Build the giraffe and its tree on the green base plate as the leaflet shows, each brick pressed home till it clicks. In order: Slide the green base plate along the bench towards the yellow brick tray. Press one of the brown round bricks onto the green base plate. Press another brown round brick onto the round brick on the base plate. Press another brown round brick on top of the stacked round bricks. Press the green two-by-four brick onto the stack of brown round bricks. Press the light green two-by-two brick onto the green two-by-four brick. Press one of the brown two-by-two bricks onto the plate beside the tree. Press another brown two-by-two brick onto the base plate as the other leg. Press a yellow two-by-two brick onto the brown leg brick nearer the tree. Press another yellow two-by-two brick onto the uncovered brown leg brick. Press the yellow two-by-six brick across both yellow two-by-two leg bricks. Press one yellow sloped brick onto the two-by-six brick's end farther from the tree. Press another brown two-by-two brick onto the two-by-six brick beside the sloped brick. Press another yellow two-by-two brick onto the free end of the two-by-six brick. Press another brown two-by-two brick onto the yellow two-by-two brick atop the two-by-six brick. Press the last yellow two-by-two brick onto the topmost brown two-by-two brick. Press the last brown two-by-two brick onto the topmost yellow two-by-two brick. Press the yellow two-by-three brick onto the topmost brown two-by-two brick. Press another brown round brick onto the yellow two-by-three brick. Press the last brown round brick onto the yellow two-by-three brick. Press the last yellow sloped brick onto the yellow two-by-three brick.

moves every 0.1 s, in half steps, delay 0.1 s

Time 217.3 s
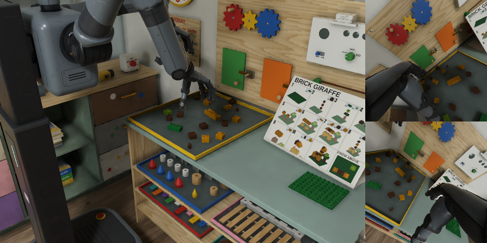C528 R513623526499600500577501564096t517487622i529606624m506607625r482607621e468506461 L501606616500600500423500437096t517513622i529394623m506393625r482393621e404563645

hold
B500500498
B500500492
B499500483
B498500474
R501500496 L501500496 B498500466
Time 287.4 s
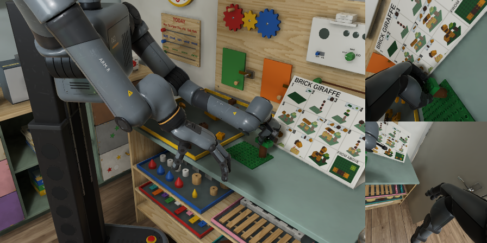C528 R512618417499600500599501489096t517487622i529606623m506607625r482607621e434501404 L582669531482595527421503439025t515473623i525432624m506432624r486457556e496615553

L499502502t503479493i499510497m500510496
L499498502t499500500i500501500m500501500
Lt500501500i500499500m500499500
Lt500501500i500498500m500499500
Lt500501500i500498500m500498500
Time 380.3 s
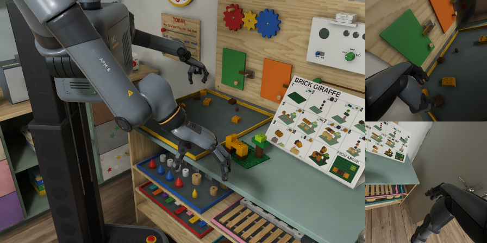C528 R512618417499600500599501489096t517487622i529606623m506607625r482607621e434501404 L521664672501600500404501471051t517487623i527420625m506420624r487460567e427583625

L497562508
L499542502
L500524500
L500512500
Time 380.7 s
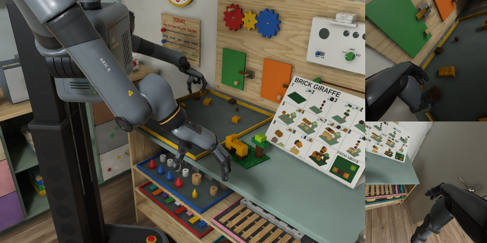C528 R512618417499600500599501489096t517487622i529606623m506607625r482607621e434501404 L521675674501600500404501471051t517487623i527420625m506420624r487460567e431589623

hold
hold
hold
hold
L499510497500498500500t500495500i500505500m500504500
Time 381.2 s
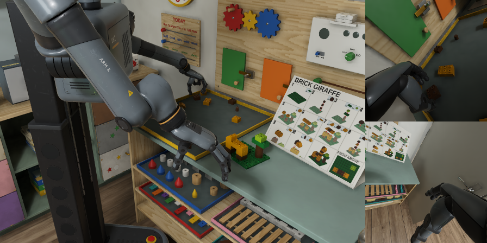C528 R512618417499600500599501489096t517487622i529606623m506607625r482607621e434501404 L521676674501600500404501471051t517487623i527420625m506420624r487460567e431589623

L499520497
L501526498t500495500i500505500m500504500
L501524498t500496500i499505500m500504501
L500516500t500496500i500505500m500504501
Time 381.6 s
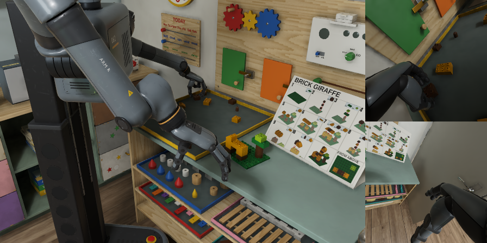C528 R512618417499600500599501489096t517487622i529606623m506607625r482607621e434501404 L521681673501600500404501470041t517482623i526426625m506425624r487460567e433592622

L500510500i499505500m500504500
Lt500496500i499506500m500506500
Lt500496500i499506500m500506500
Lt500496500i499506500m500505500
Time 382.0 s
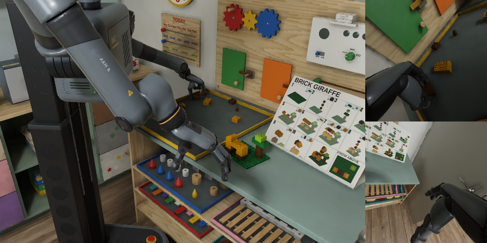C528 R512618417499600500599501489096t517487622i529606623m506607625r482607621e434501404 L521683673501600500404501470030t517478624i525432625m506431625r487460567e433593622

Lt500501500i500501500m500506500
Lt501492499i500505499m500504499
Lt502476493i499512496m500510495r500500497
Lt504461485i498519493m500516492
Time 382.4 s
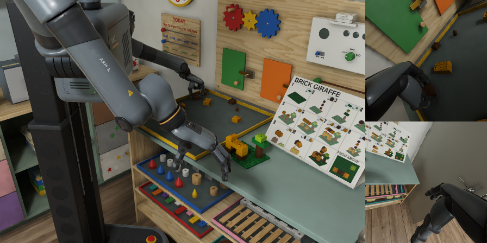C528 R512618417499600500599501489096t517487622i529606623m506607625r482607621e434501404 L521683673501600500404501470027t517478624i525434625m506434625r487460566e433593622

Lt505458482i498521492m500518491r500500497
Li498522492m500519492r500500497
Lr500500497
Lr500500497
